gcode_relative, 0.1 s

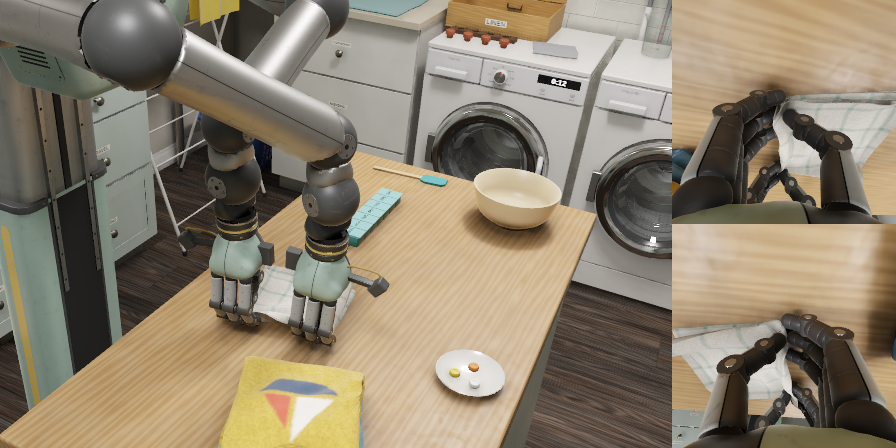R 543 -123 24, -5 5 -100, 10 -99 -5, 0, tips 0 -7 143, 23 6 145, 0 11 147, -23 6 145. L 422 -137 21, 4 6 -100, -10 99 5, 2, tips 0 7 143, 23 -7 145, 0 -13 146, -23 -8 145. Base. Camera 915 -909 708, -36 79 -50, 89 44 6

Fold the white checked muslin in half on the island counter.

T1 G91 G1 X0.1 Y-0.4 Z-0.6 A-1.2 B-0.1 C0.0 S0.0
T2 G91 G1 X-0.1 Y-0.3 Z-0.3 A-1.3 B-0.1 C0.0 S0.0
